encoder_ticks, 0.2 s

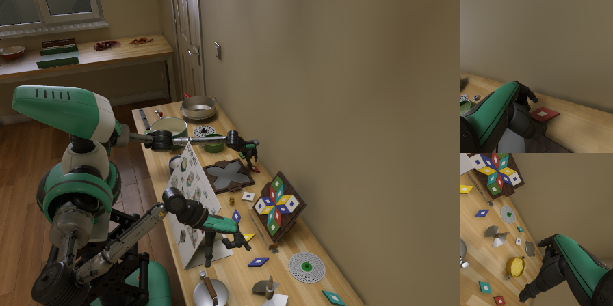R joints 52 92 -16 112 76 -79 -4, 470 -468 320, 13 -44 -89, 96 26 1, 72, tips 15 -12 123, 15 106 124, 6 43 74, -10 40 66, -21 39 60. L joints 64 20 -41 60 12 -79 82, 717 254 44, 20 -15 -97, -57 -82 1, 29, tips 15 -16 124, 15 -77 125, 6 -44 74, -10 -40 66, -22 -39 59. Torso joints 235. Base. Camera 382 -1036 1073, 14 80 -59, 98 -18 -2
2637,3100,1865,3320,2911,1155,1998,72,15,-12,123,15,106,124,6,43,74,-10,40,66,-21,39,60,2776,2279,1581,2727,2179,1153,2979,29,15,-16,124,15,-77,125,6,-44,74,-10,-40,66,-22,-39,59,235,0,0,2048

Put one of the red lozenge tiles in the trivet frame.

2637,3100,1864,3319,2911,1155,1998,71,15,-12,123,16,106,124,6,43,74,-10,40,66,-21,39,60,2776,2274,1577,2718,2171,1154,2986,29,15,-16,124,15,-77,126,6,-44,74,-10,-40,65,-22,-39,59,235,0,0,2048
